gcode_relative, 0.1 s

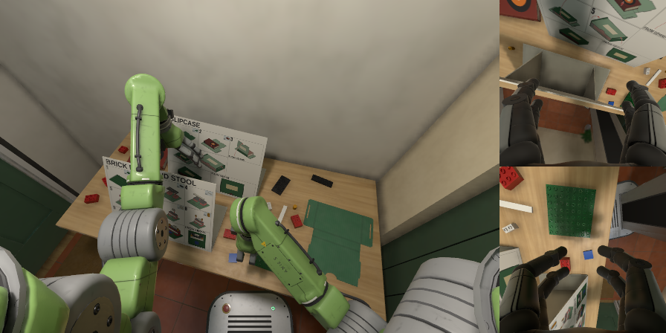R 290 -1 153, 0 0 -100, -98 21 0, 45, tips 18 -31 146, 18 31 146, -18 30 147, -18 -30 146. L 518 234 303, 0 0 -100, -1 -100 0, 126, tips 18 74 147, 18 -74 147, -18 -74 147, -18 74 147. Base. Head 0 55. Camera 104 -1 859, 57 0 -82, 0 -100 0

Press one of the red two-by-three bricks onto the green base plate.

T1 G91 G1 X9.9 Y9.6 Z-4.1 A0.0 B0.0 C0.0 S45.1
